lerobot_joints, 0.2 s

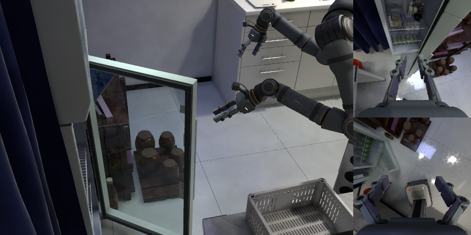R joints 10 10 108 18 -99 -156, 522 -222 1015, 30 15 -94, -28 -93 -24, 106. L joints -38 16 135 -24 -53 -122, 405 318 1018, 74 34 -58, 51 -84 16, 28. Torso joints 868. Camera -108 1435 1874, 43 -69 -58, -85 -53 0
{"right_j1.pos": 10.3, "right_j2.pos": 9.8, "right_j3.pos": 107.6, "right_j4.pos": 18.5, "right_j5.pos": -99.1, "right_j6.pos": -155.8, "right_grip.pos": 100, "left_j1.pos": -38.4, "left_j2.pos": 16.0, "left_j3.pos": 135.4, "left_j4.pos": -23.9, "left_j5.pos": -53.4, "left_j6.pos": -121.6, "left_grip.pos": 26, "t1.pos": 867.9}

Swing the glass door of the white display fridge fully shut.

{"right_j1.pos": 10.3, "right_j2.pos": 9.8, "right_j3.pos": 107.6, "right_j4.pos": 18.6, "right_j5.pos": -99.1, "right_j6.pos": -155.8, "right_grip.pos": 100, "left_j1.pos": -25.5, "left_j2.pos": 5.7, "left_j3.pos": 137.6, "left_j4.pos": -11.1, "left_j5.pos": -67.7, "left_j6.pos": -137.8, "left_grip.pos": 0, "t1.pos": 867.9}
